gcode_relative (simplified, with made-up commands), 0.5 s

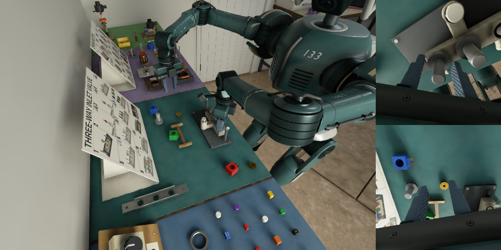R 481 -259 131, 0 0 -100, -99 -17 0, 34. L 336 -32 59, 0 0 -100, -69 -73 0, 45. Base. Camera 636 442 617, -22 -67 -71, -94 34 -3

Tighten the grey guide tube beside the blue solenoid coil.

T2 G91 G1 X-0.1 Y-0.1 Z-6.5 A0.0 B0.0 C0.0 S26.3
